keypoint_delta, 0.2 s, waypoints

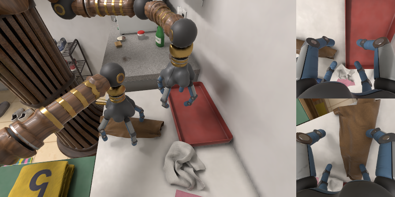R -140 556 330, -3 99 -13, 82 10 56, 165, tips 0 -92 179, 92 0 179, 0 93 179, -92 0 179. L 97 460 428, 0 100 0, 64 0 77, 100, tips 0 60 179, 59 0 179, 0 -59 179, -60 0 179. Base. Camera 1419, -4 74 68, 100 5 0

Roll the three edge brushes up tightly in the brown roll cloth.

R502501509503500502495500497t500500500i499500500m500499500r500500500 L500500500497500496503500503t500500500i500500500m500500500r500500500 B500500500
